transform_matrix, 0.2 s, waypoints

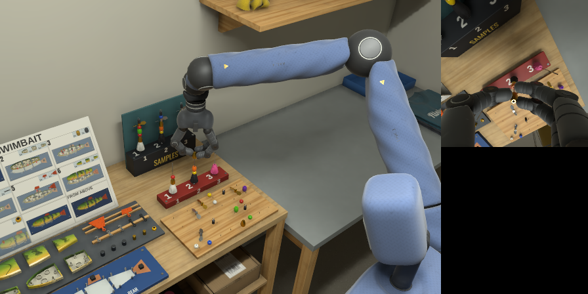R 801 9 1021, 0 -1 -100, -53 -85 0, 5, tips 0 -16 159, 15 9 159, -15 14 161. Base. Camera -211 671 1937, 65 -49 -59, -57 -82 5
matrix: 0.847 -0.532 0.002 0.801 -0.532 -0.847 -0.006 0.009 0.005 0.004 -1.000 1.021; gripper: 0.005; thumb: 0.000 -0.016 0.159; index: 0.015 0.009 0.159; middle: -0.015 0.014 0.161
base: 0.000 0.000 0.000

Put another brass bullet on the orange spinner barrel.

matrix: 0.846 -0.533 0.002 0.802 -0.533 -0.846 -0.006 0.008 0.005 0.004 -1.000 0.998; gripper: 0.000; thumb: 0.000 -0.013 0.157; index: 0.015 0.009 0.160; middle: -0.015 0.010 0.158
